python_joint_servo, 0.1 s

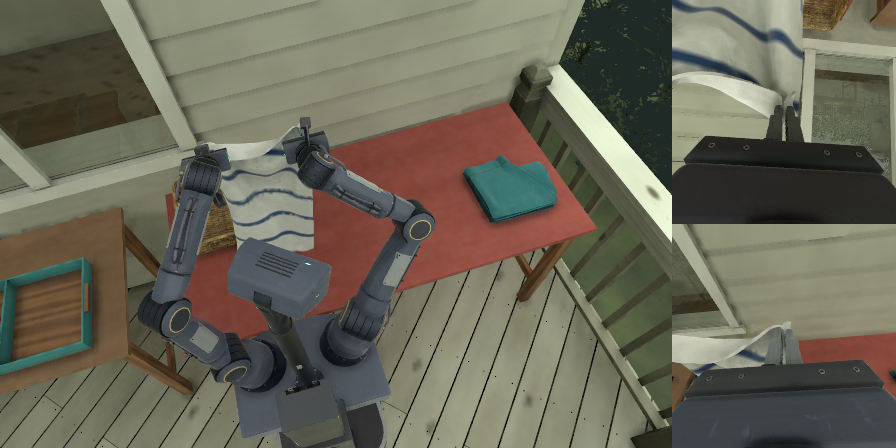R joints 34 27 115 78 -93 90 -135, 476 -160 1494, 93 1 -38, 1 -100 0, 4. L joints -72 13 -29 59 -42 77 33, 475 86 1498, 82 0 -57, -1 100 -1, 4. Torso joints 569. Base. Camera -389 -88 2403, 52 -8 -85, -26 -96 -7
right.servo_j([0.587, 0.467, 2.007, 1.365, -1.627, 1.567, -2.355])
right.gripper.move(0.004)
left.servo_j([-1.258, 0.224, -0.512, 1.030, -0.728, 1.337, 0.571])
left.gripper.move(0.004)
torso.move(0.569)
base.move(0.000, 0.000, 0.000)

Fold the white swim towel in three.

right.servo_j([0.589, 0.468, 2.010, 1.365, -1.627, 1.566, -2.357])
right.gripper.move(0.000)
left.servo_j([-1.259, 0.225, -0.513, 1.031, -0.731, 1.337, 0.574])
left.gripper.move(0.000)
